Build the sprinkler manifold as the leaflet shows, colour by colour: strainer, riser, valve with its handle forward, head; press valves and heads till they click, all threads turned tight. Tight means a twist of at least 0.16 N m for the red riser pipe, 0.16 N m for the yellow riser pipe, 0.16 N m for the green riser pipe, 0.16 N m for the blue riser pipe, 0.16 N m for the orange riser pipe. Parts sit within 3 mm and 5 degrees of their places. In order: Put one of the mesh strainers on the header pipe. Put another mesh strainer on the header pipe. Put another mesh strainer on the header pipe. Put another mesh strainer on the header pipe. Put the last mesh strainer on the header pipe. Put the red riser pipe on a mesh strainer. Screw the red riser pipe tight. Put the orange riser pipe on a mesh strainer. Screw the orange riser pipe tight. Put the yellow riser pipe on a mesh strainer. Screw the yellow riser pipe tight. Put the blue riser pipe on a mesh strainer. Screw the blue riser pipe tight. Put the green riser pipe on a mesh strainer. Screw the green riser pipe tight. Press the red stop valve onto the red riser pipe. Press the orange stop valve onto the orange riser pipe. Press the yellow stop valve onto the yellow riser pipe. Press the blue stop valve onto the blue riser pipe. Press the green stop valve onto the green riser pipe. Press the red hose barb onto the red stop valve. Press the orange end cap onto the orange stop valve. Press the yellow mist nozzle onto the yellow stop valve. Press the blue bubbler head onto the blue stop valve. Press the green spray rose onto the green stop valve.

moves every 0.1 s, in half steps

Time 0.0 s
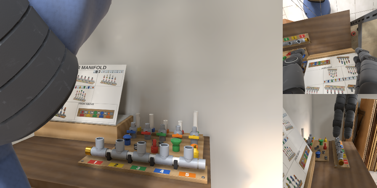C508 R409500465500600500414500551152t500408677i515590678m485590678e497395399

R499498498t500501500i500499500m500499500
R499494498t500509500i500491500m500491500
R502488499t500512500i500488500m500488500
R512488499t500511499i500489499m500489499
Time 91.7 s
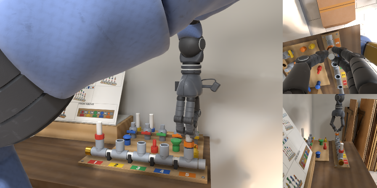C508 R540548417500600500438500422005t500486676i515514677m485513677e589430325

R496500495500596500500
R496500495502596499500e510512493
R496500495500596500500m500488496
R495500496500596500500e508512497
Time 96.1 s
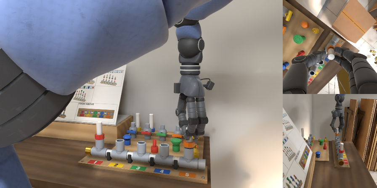C508 R539548417500600500536500407021t500477677i515521678m485522678e586425326

R496498498500406500500
R496496498500406500500e496492498
R496496498500406500500
R495496496500406500500e496492498
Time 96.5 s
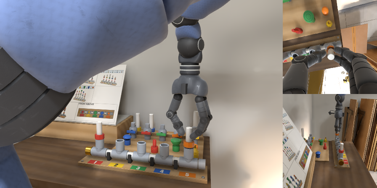C508 R539548417499600500589500454021t500477677i515521678m485522678e584422326

R495498496500406500500
R496498498500410500500e496494498
R499498498500442500500
R497496500500478500500
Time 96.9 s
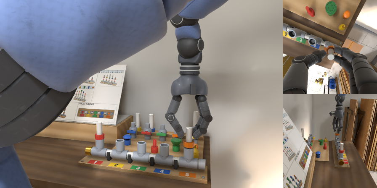C508 R539548416500600499600501506021t500477677i515521678m485522678e583420326

hold
hold
R497498500502502499500t500504500i500497500m500496500e508512497
R497498500502504499500t500505500i500495500m500495500e513522498
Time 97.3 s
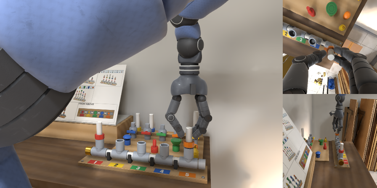C508 R539548416500600500600500506018t500479677i515520678m485520678e583421326

Rt500505500i500495500m500494500e516526498
R499496498500502500500t500505500i500495500m500494500e514524499
R497498500500502500500t500505500i500495500m500499500e510518500
R497498500500504500500t500500499i500495500e504510499
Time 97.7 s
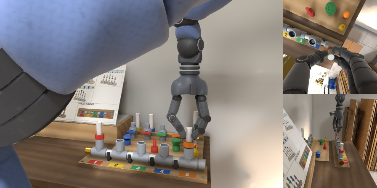C508 R539548416500600500600500504009t500484677i515515678m485517679e586424326

Rt500502499i500499499m500497499e503506498
R497498500500508500500t500509497i500495498m500491497
R497498500500542500500t500515494i500491496m500487495
R498496501500576500500i500490496
